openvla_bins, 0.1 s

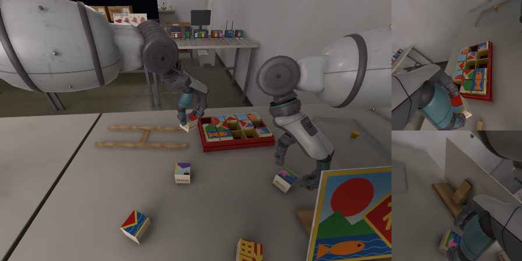R 264 104 441, 1 77 63, 58 51 -63, 52, tips 21 21 153, 30 94 155, 6 94 155. L -18 -45 555, -12 76 63, -70 39 -60, 39, tips 21 -28 153, 30 -87 155, 6 -88 155. Base. Camera 430, 0 -77 -63

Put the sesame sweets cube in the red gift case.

128 128 128 128 128 128 113 128 128 128 128 128 128 128 128 128 138 122 136 128 146 145 54 128 128 128 128 128 128 128 128 128 128 128 128
